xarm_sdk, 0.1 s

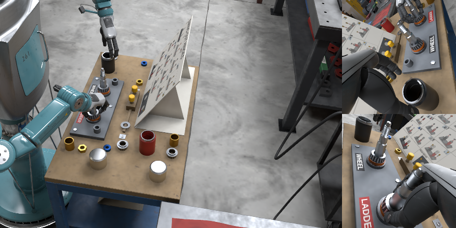R 373 -72 51, -18 22 -96, 67 74 4, 36, tips 15 20 124, 21 71 125, 4 71 125. L 353 246 107, 0 0 -100, -59 81 0, 72, tips 15 -3 125, 21 -90 126, 4 -90 125. Base. Camera 729 -1095 1123, -4 71 -71, 99 14 8
right.set_servo_cartesian([372.6, -71.9, 51.0, 177.5, -16.0, 138.4])
right.set_gripper_position(322)
right.move_thumb(14.8, 19.5, 124.4)
right.move_index(21.3, 70.6, 125.5)
right.move_middle(3.9, 71.2, 125.1)
left.set_servo_cartesian([353.0, 246.5, 107.2, 179.8, 0.2, -143.7])
left.set_gripper_position(639)
left.move_thumb(15.2, -2.9, 124.5)
left.move_index(21.2, -90.0, 125.6)
left.move_middle(4.5, -90.2, 125.4)
base.move(0.0, 0.0, 0.0)

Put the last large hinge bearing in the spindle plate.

right.set_servo_cartesian([372.2, -72.1, 51.0, 177.5, -16.0, 138.4])
right.set_gripper_position(372)
right.move_thumb(14.8, 16.6, 124.5)
right.move_index(21.2, 74.2, 125.6)
right.move_middle(3.7, 75.0, 125.2)
left.set_servo_cartesian([353.2, 246.4, 107.2, 179.8, 0.2, -143.7])
left.move_thumb(15.3, -2.6, 124.6)
left.move_index(20.8, -90.3, 125.4)
left.move_middle(4.0, -91.1, 125.3)
base.move(-0.1, 0.1, 0.0)
